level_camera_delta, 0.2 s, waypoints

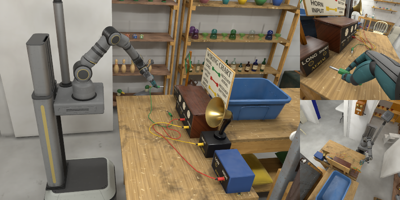R 85 757 1577, 56 82 10, 17 0 -99, 3, tips 14 29 104, 13 50 105, 6 38 53. Base. Camera 847, 3 48 88, 100 -6 0

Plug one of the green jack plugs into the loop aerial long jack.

R503502501500500500497t501511496i502489496m500500500 B500500500
